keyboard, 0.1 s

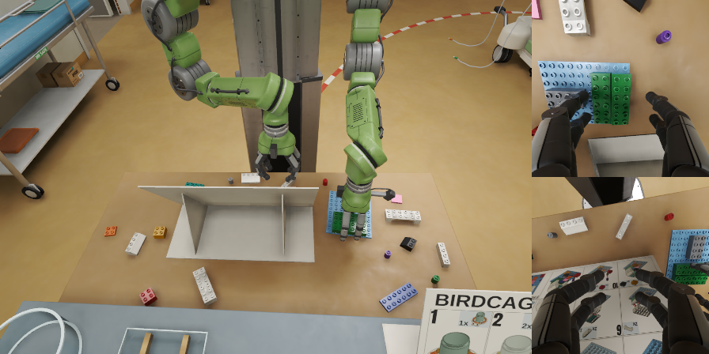R -9 642 617, 0 100 0, 98 0 -20, 43, tips 19 -30 146, 18 29 146, -18 29 146, -18 -30 146. L 186 745 517, 0 100 0, -20 0 -98, 83, tips 19 45 153, 18 -54 151, -18 -53 151, -18 54 151. Base. Camera 802, -5 73 68, 100 7 0

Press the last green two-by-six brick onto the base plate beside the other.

R> x1 L> x33 thumb 0 -6 -1 index 0 4 0 middle 0 4 0 ring 0 -4 0
